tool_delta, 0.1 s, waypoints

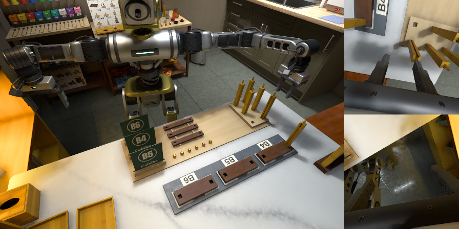R -495 479 533, 0 100 0, -99 0 -16, 110. L 508 520 656, 0 100 0, -41 1 91, 46. Base. Camera 1512, -1 71 71, 100 1 0

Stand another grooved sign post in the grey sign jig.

R501500500 L494532507500499499500 B500500500
